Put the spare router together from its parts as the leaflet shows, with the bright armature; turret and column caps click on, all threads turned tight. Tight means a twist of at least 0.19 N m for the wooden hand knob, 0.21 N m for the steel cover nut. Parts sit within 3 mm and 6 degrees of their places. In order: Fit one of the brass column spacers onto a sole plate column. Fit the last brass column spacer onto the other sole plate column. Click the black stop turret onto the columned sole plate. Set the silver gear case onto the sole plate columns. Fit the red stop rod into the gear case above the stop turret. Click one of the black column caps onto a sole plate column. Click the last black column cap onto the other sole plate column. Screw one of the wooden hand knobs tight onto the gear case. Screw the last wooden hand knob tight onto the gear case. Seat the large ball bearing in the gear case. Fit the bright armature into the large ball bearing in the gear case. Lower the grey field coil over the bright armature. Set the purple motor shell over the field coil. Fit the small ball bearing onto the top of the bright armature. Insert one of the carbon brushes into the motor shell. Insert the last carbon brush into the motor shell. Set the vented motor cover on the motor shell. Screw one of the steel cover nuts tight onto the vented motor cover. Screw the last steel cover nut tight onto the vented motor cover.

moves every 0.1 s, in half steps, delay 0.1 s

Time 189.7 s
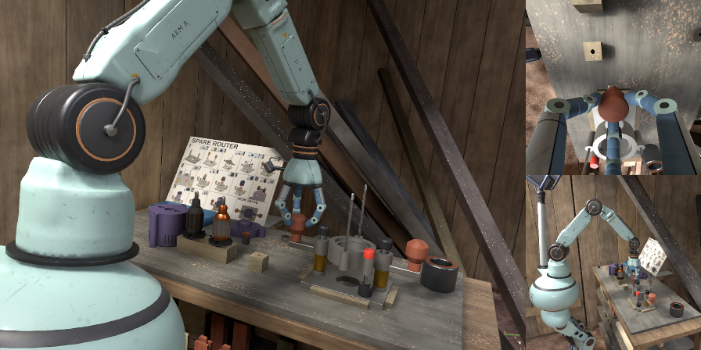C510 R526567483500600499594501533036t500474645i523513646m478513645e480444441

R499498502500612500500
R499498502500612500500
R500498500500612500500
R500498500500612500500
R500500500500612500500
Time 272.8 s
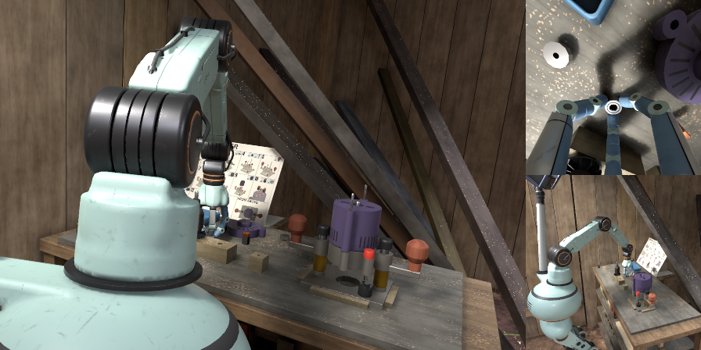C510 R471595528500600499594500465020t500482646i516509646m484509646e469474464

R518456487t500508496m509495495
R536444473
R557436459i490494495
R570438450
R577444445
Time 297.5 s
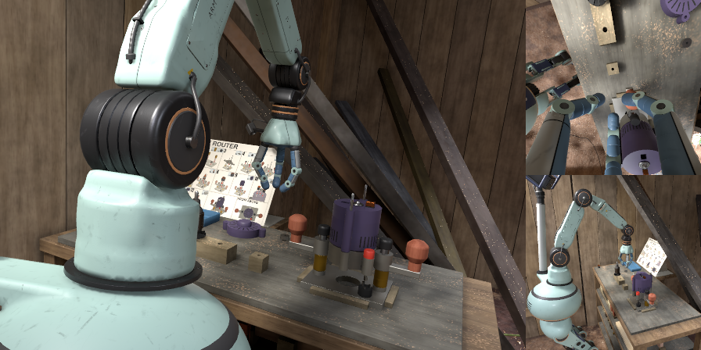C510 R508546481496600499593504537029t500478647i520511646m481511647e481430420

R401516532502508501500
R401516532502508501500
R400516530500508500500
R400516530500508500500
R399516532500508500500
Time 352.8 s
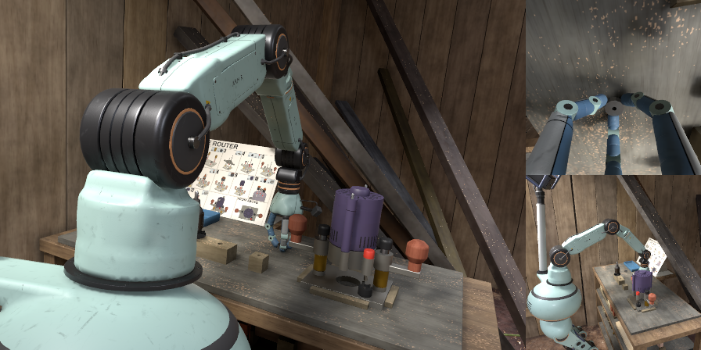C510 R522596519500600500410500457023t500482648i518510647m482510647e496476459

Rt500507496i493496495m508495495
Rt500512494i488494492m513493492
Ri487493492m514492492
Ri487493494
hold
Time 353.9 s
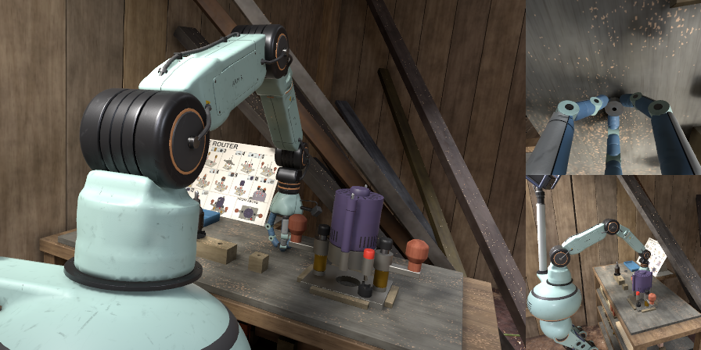C510 R522596519500600500410500457021t500483647i517509646m483510646e496476459

R500452500
R503430499
R507412495
R513402487497498501500
R526402475
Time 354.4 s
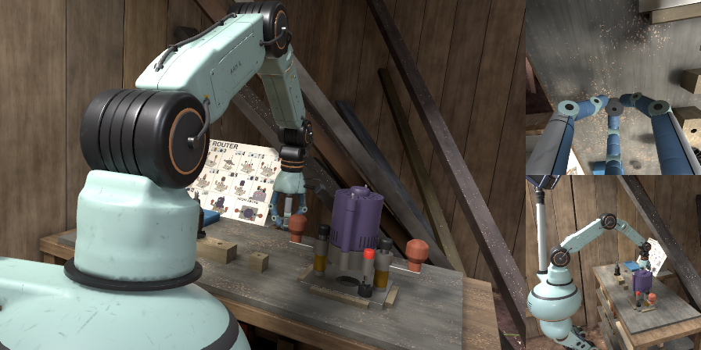C510 R523578518500600500410500457021t500483647i517509646m483510646e494467454

R538410465
R547416456
R552424450
R558430447500498500500
R562434444
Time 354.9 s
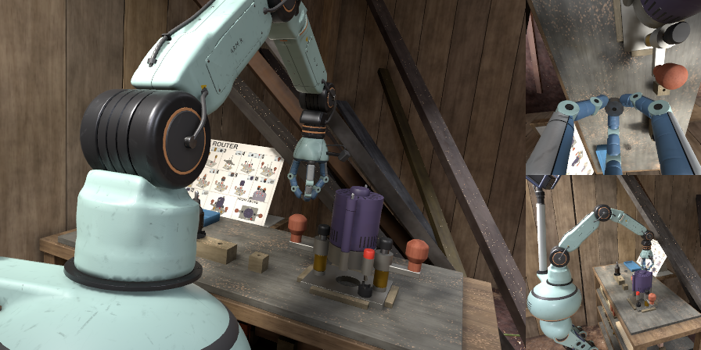C510 R535555508500600500410500456021t500483647i517509646m483510646e496452443

R563438442
R563438442
R563440442498498499500
R564442440
R559452445i487495494m513491493
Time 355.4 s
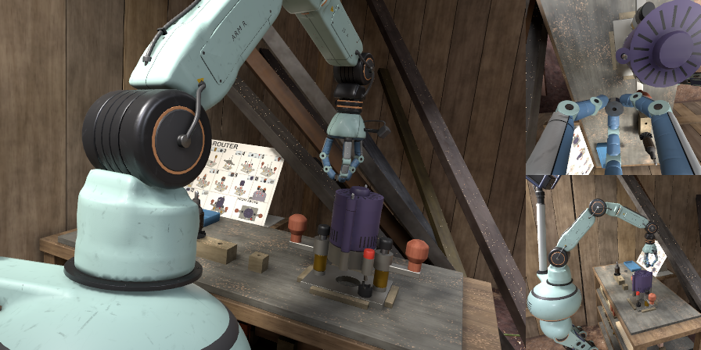C510 R552538492500600500411500455021t500483647i517509646m483510646e500444431

R552464450
R539490464
R525510477
R513522488
R504524497
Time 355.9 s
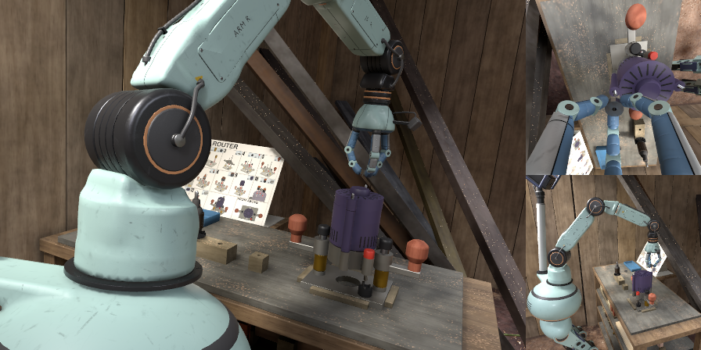C510 R563534482500600500411500454021t500483647i516510646m483509646e504442426

R500516500
hold
hold
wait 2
R500502500499492502500
R500504500499486502500
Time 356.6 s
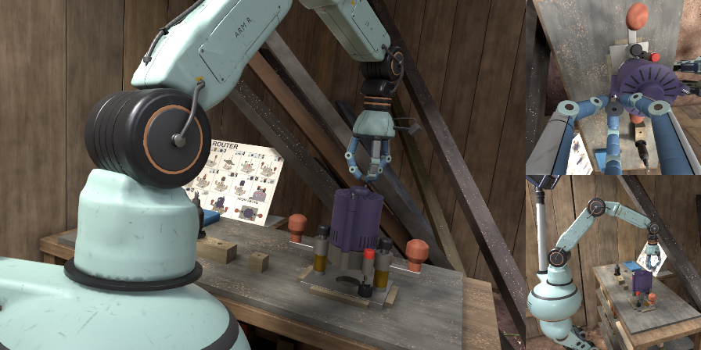C510 R564537482500600500411500454021t500483647i516510646m483509646e505443427

R500508500500488500500
R498510499500492500500
R498512499
R500514500
R500514500
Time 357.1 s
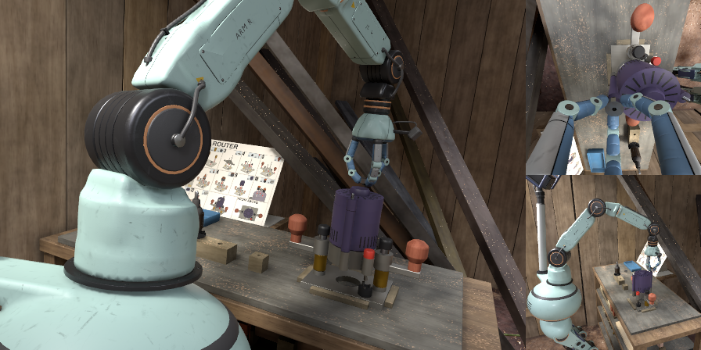C510 R563539482499600499415499447021t500483647i516510646m483509646e505444427

R499510502
R499506502
hold
hold
R500504500500542500500
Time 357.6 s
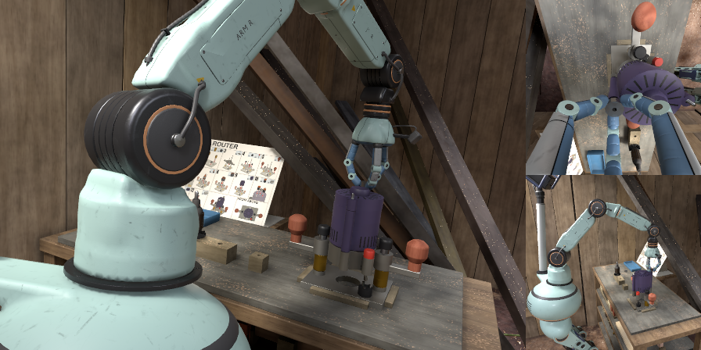C510 R564541482499600499415499447021t500483647i516510646m483509646e506444428

R500504500500586500500
R498504499500604500500
R498504499498606499500
R498504499498606499500
R498504499500604500500
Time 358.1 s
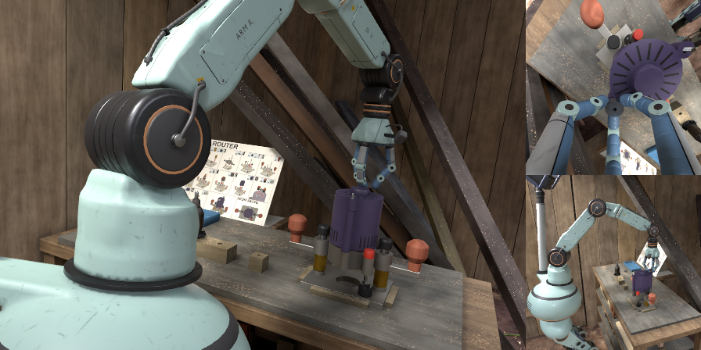C510 R564541481500600499403500523021t500483647i517510646m483510646e505444427

R498504499500606500500
R498504499500606500500
R498504499500606500500
R498504499500606500500
R498504499500606500500
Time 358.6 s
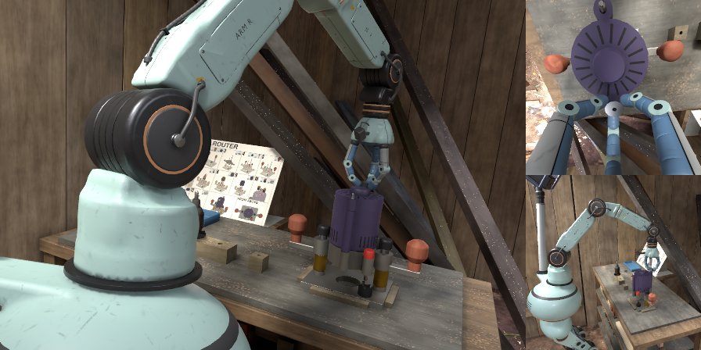C510 R563541481500600499464501593021t500483646i517510646m483510646e505444427

R497504501500606500500
R497504501500604500500
R497504501500606500500
R497502501500606500500
R497502501500604500500
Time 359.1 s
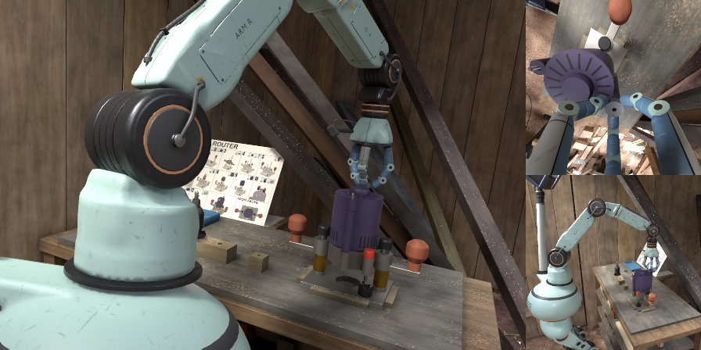C510 R563541481500600499557501582021t500483646i516510646m483510646e505444427

R499504502502604501500
R499504502502606501500
R499502502500606500500
R499502502500606500500
R499502502500604500500
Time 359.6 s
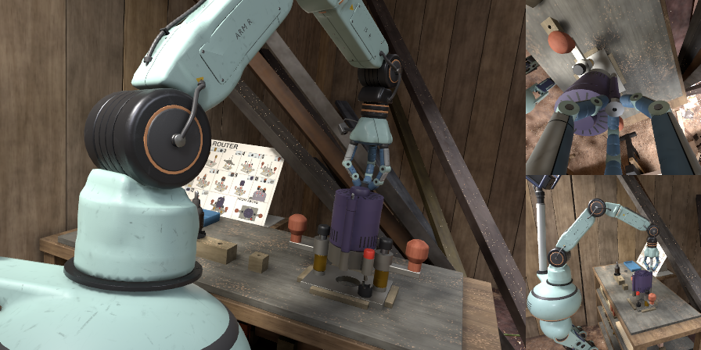C510 R562541482500600499599500490021t500484646i516510646m483510646e505444427

R499502502500606500500
R499502502500606500500
R500502500500604500500
R502502501500604500500
R502502501500604500500t499509496m514491492
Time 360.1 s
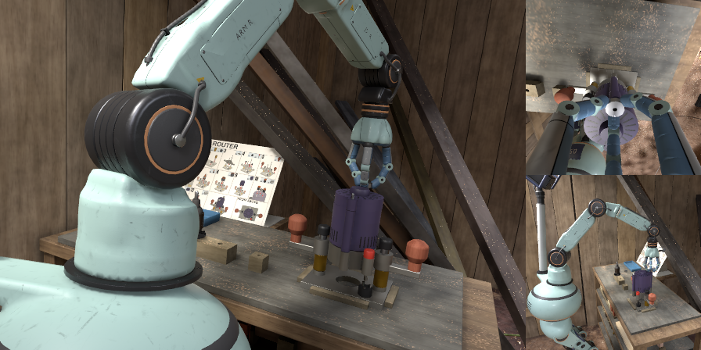C510 R563541482499600499548500412021t500484646i517510646m483510646e505444428

R500502500501606498500
R500502500501604498500t500507497i490496496m510493495
R500502500500604500500t500502499i496499499m503497499
R502502501500596500500t500499500i500501500m498500500
R500502500500560500500t500497500i502502500m497501500
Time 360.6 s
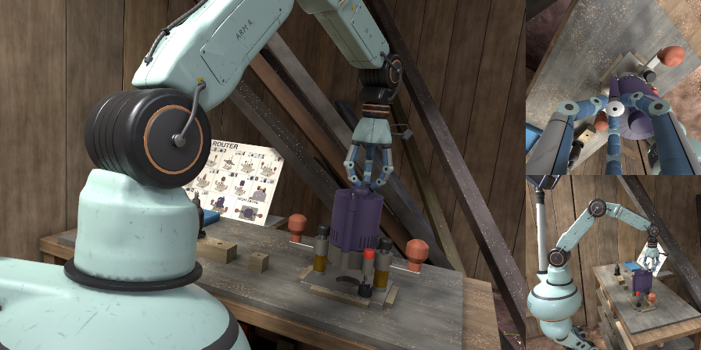C510 R563541482500600500463499407022t500483647i518510647m483511646e505444428

R500502500t500495500i503503500m495502500
R500500500500504500500t500492500i504504500m494502500
Rt500494500i504503500m497501500
Rt500497500i501500500
R500500500500492500500
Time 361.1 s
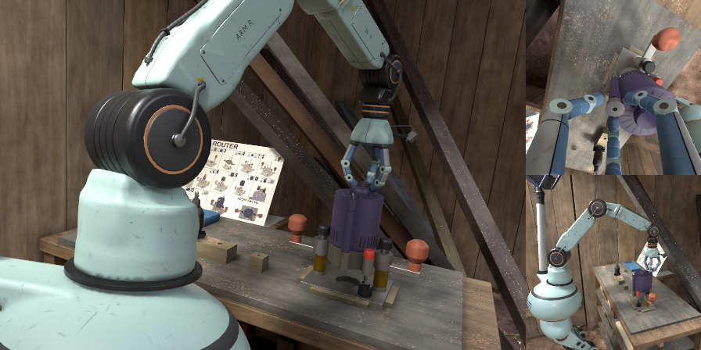C510 R563541482500600499447499415036t500475647i523514647m477513646e505444428

R500500500500456500500
R500500500500418500500
R500500500500402500500
R501500498500398500500
R501500498500394500500
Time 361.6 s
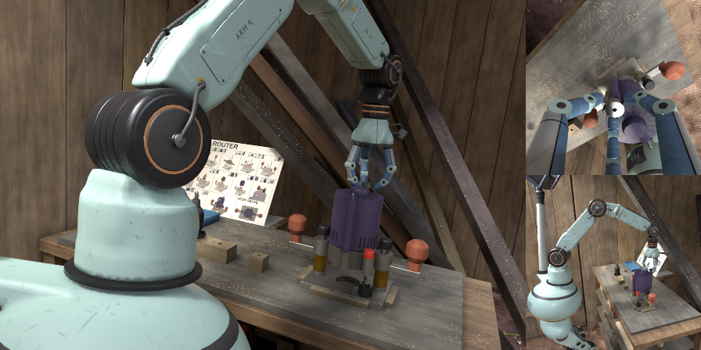C510 R563541482500600500505500400035t500474647i522513647m477513646e505444428

R498500499499396502500
R498500499499396502500
R500500500500396500500
R500500500500396500500
R500500500500396500500
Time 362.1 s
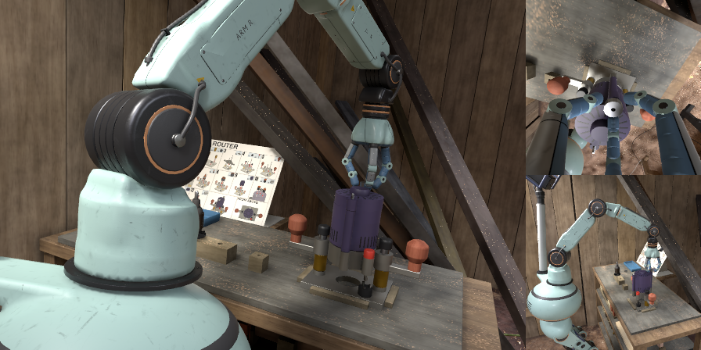C510 R563541482500600499585500448035t500475647i522513647m477513646e505444428

R500500500500396500500
R500500500500396500500
R498500499500396500500
R499500497499396502500
R501500498499394502500
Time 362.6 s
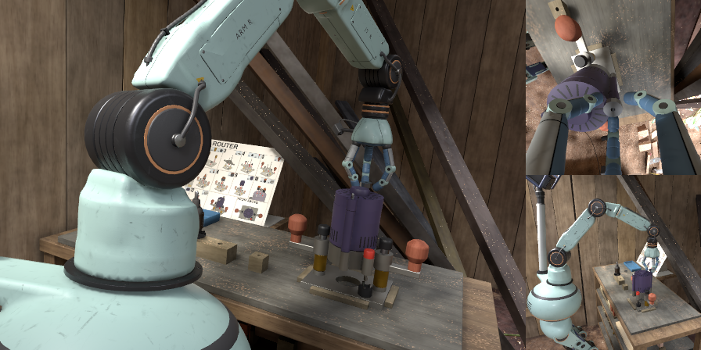C510 R563541482500600499591500541035t500474647i522513647m477513646e505444427

R500500500500396500500
R500500500500398500500
R498500499500396500500
R500500500500394500500
R500500500500396500500
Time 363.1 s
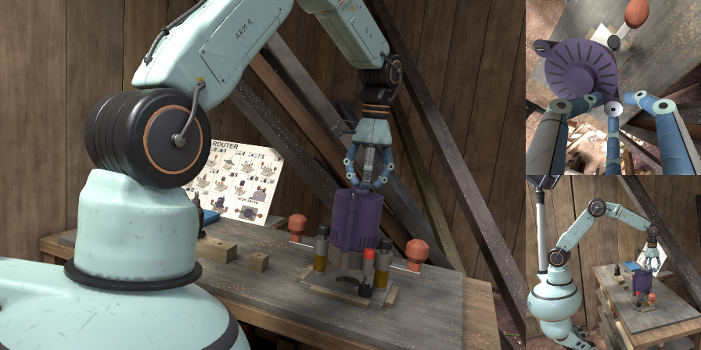C510 R563541482500600500508500600035t500474647i522513647m477513646e505444427

R500500500500396500500
R498500499500396500500
R498500499498396499500
R500500500498396499500
R500500500499396502500
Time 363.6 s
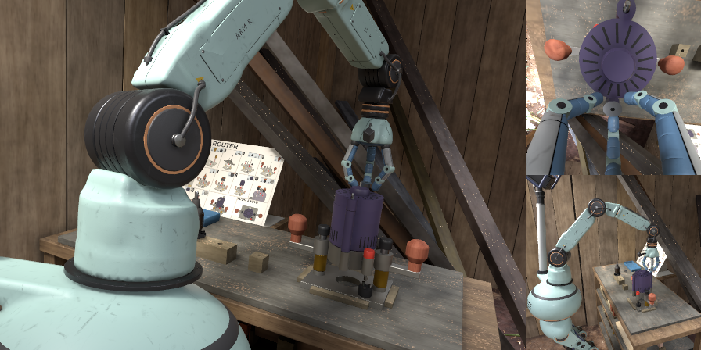C510 R563541481500600499428501570035t500474647i522513647m477513646e505444427

R501500498499396502500
R501500498500396500500
R500500500500396500500
R498500499500396500500
R498500499500404500500
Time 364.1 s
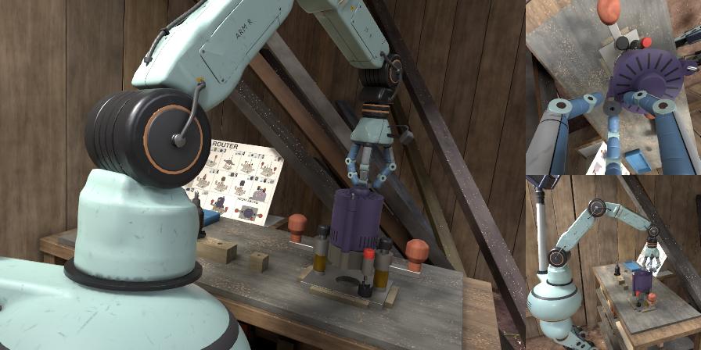C510 R563541481500600499402499480035t500474647i522513647m477513646e505444427

R500500500500438500500
hold
hold
Rt500506500i495497500m504497500
R500500500500500500500t500511500i490494500m510494500
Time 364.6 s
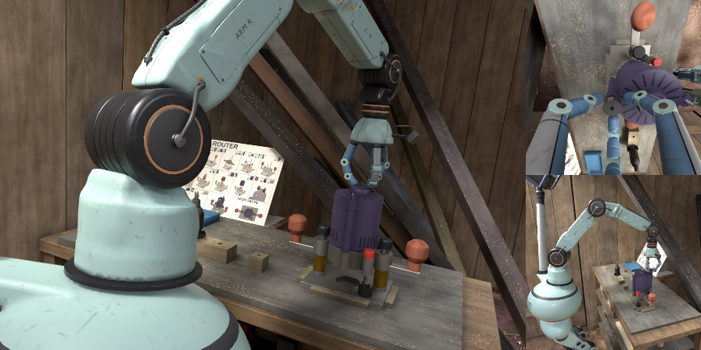C510 R563541481500600499416499446035t500475647i522513647m478513646e505444427

Rt500506500i495497500m505497500
Rt500503498i496498498m503498498
Rt500508495i491495494m509495494
Rt500514492i484491489m515491490
R498498499500508500500t500513493i485491491m514492492
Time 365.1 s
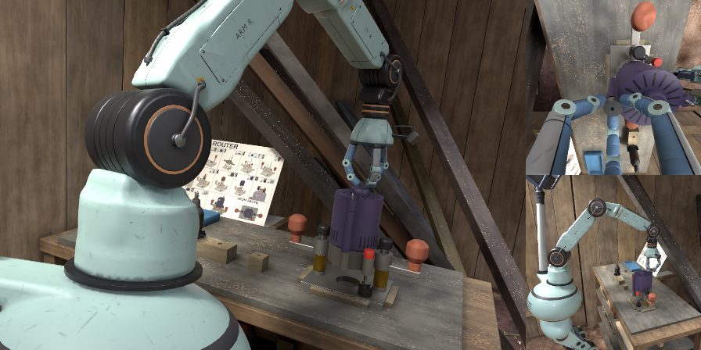C510 R563541481500600499416499446022t500480646i516509646m483509645e505444427

R498498499500546500500
R498498499500588500500i486492492
R500498500500608500500m513493493
R500498500500612500500
R498498499501612498500
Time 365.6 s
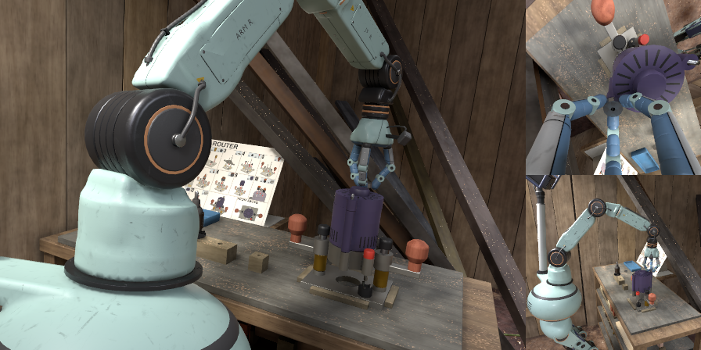C510 R563541481499600499400499507021t500480645i516509645m484509645e505444427

R499498497501612498500
R498498499500612500500
R500498500500612500500
R500498500500612500500
R498498499500612500500
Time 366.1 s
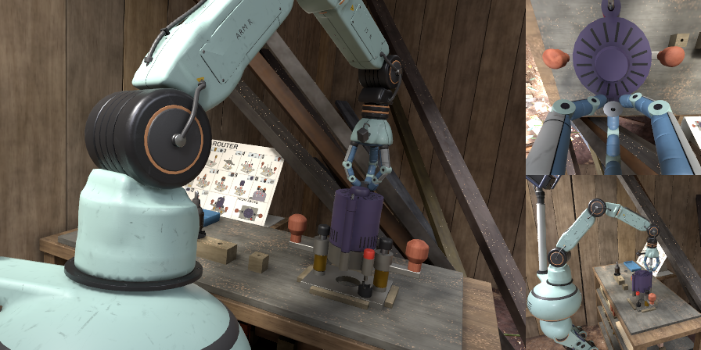C510 R563541481500600499456501590021t500480645i516509645m484509645e505444427

R498498499500612500500
R498498499500612500500
R500498500500612500500
R500498500500612500500
R498498499500612500500
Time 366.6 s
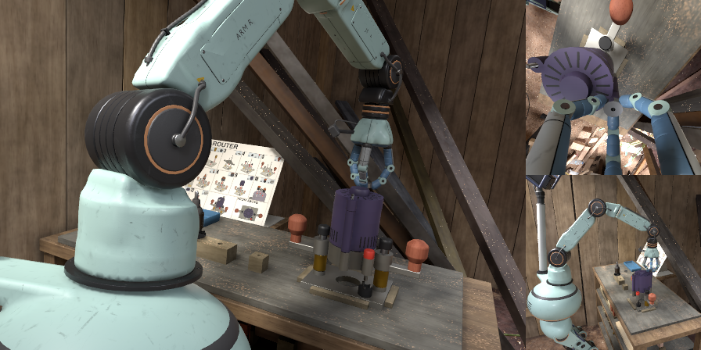C510 R563541481499600499556501583021t500481645i516509645m484509645e505444427

R498498499501612498500
R498498499501612498500
R498498499500612500500
R500498500500610500500t500511495i486491491m513491492
R500498500500612500500
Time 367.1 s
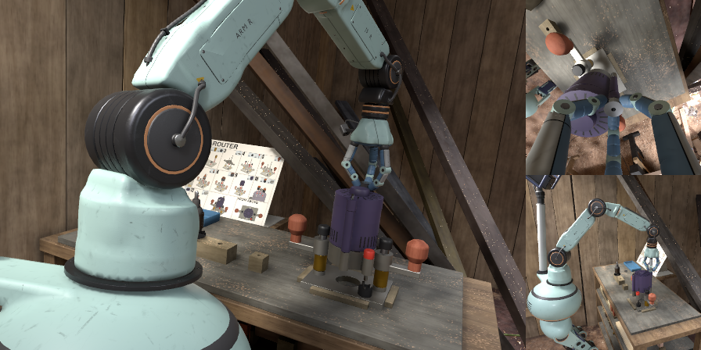C510 R563542481499600499599500484021t500481645i516509645m484509645e505444427

R498498499500612500500
R498498499500612500500
R498498499500612500500
R500498500501610498500
R500498500501612498500
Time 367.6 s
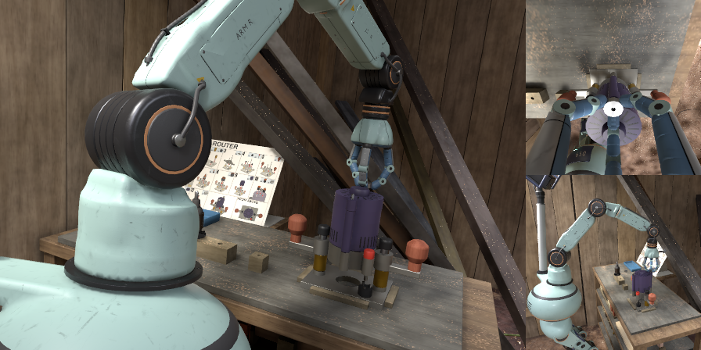C510 R563542481499600499545500411021t500481645i516509645m484509644e505444427

R498498499500612500500t500509496i489493494m509494495
R500498500500610500500t500503499i496498499m503498499
R500498500500604500500t500499500i501501500m499501500
R498498499500566500500t500498500i502502500m498501500
hold
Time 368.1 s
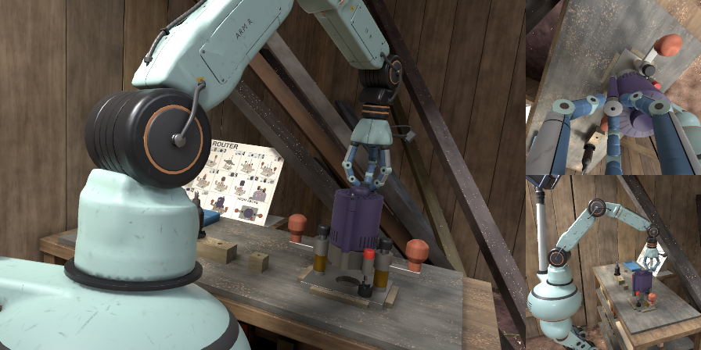C510 R563541481500600500449499414025t500478646i518510645m483510645e505444427

hold
R500500500t500501499
R500500500500492500500
R500500500500454500500
R500500500500412500500
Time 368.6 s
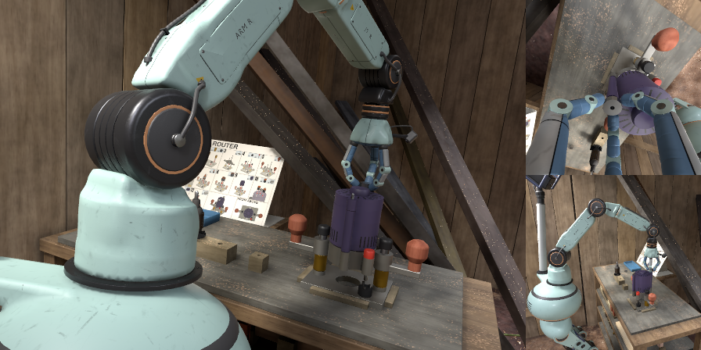C510 R563541481500600500460499408027t500477645i519511645m482510645e505444427

R500500500500394500500t500501499
R500500500500390500500t500501500
R500500500500388500500t500500501i501500500m499501500
R500500500500388500500
R500500500500388500500
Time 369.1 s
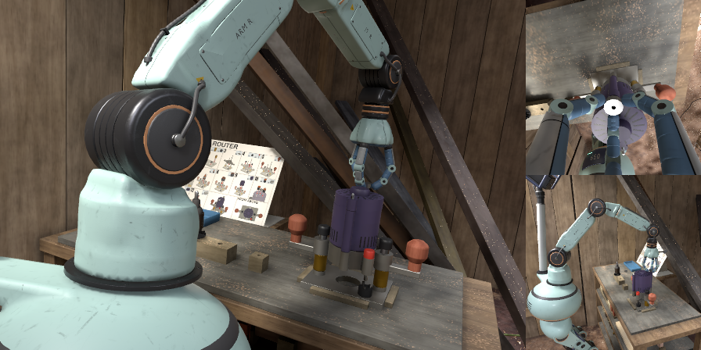C510 R563541481500600500549500413028t500478646i519511645m482511645e505444427

R500500500500390500500
R500500500500390500500
R500500500499388502500
R500500500499388502500
R500500500500388500500
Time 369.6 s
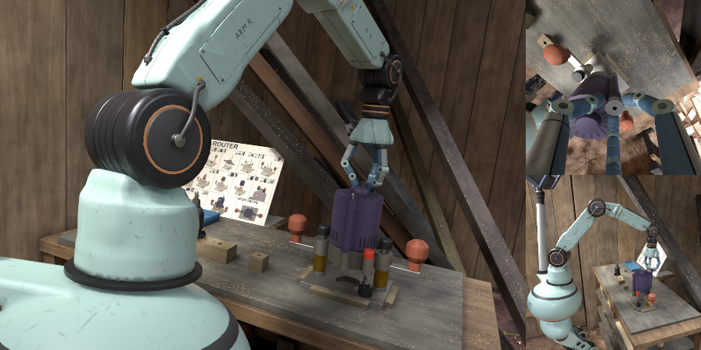C510 R563541481499600499600501508029t500478646i520511645m481511645e505444427

R500500500500388500500
R500500500500390500500t500499500i500500501m499500501
R500500500500388500500t500498500i501501501m498501501
R500500500500388500500
R500500500500390500500t500498500i501501500
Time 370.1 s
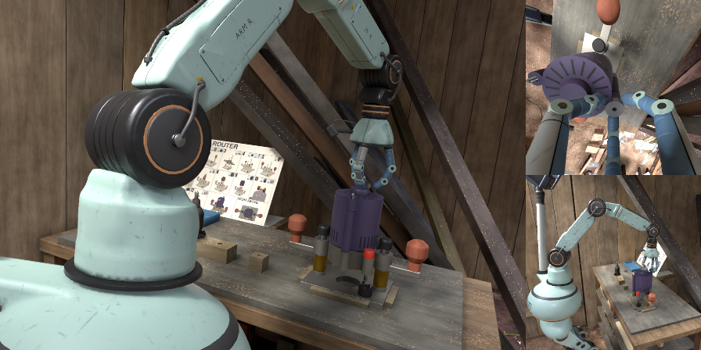C510 R563541481500600500552501585031t500476646i520512646m480512646e505444427

R500500500500390500500m499501501
R500500500500388500500m499501501
R500500500498388499500
R500500500498388499500i501501500
R500500500499388502500
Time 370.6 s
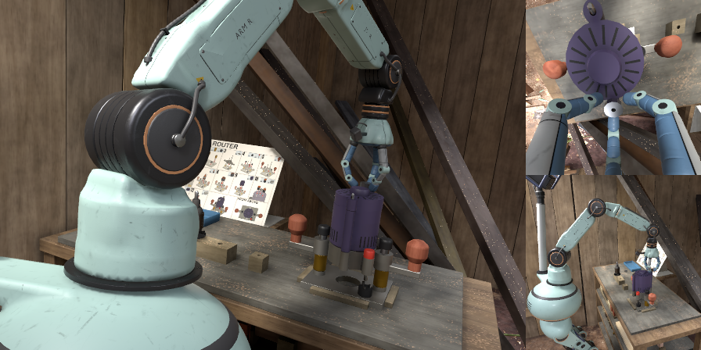C510 R563541481500600499444501583034t500475646i521512646m478513647e505444427

R500500500499388502500
R500500500500390500500
R500500500500390500500
R500500500500388500500
R500500500500388500500
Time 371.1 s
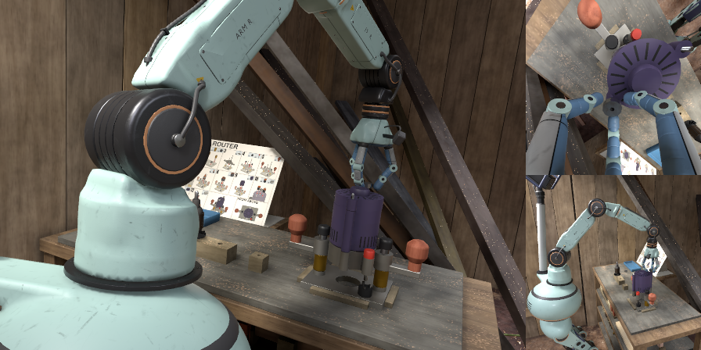C510 R563541481500600499400500504034t500475646i522513646m478513647e505444427

R500500500500396500500
R500500500500436500500
R500500500500476500500
hold
Rt500505501i496497501m505497500
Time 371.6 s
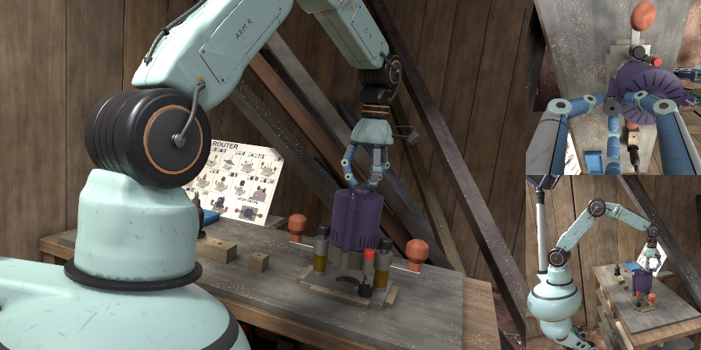C510 R563541481500600499416499446034t500475646i522513646m478513647e505444427

Rt500511501i491494501m509494500
Rt500504500i497498500m502498499
Rt500504498i495497497m506496497
Rt500509494i490494493m513492492
Rt500514492i484491490m518489489
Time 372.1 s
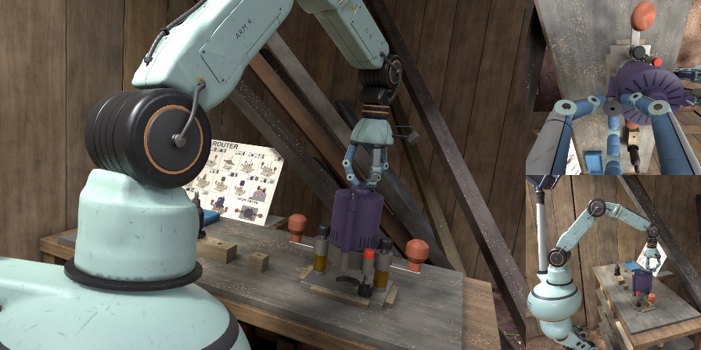C510 R563542481500600499416499446022t500480646i516509645m484510646e505444427

R498498499500508500500t500509495i491495495m511493494
R500498500500546500500
R500498500500588500500
R500498500500608500500m510492495
R501498498500612500500t500510496i489494495m512491494
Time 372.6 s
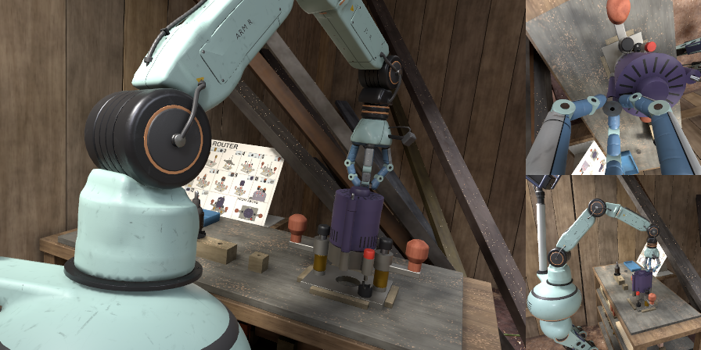C510 R563542481499600499401499487021t500480646i516509645m485510645e505444427

R501498498500610500500t500512495i488493493m514490492
R501498498500610500500t500513494i486491492m516489490
R501498498500612500500
R501498498498612499500m515488490
R499498497498612499500m515488491
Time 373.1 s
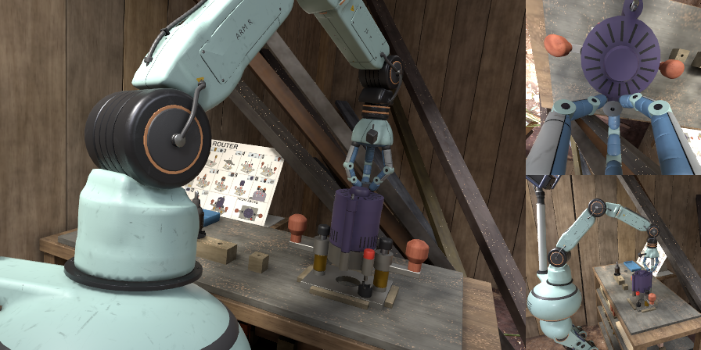C510 R563542481499600499447500585021t500481646i515509645m485510645e505444427

R499498497501612498500
R499498497501612498500
R501498498500612500500
R500500500500612500500
R498500499500610500500
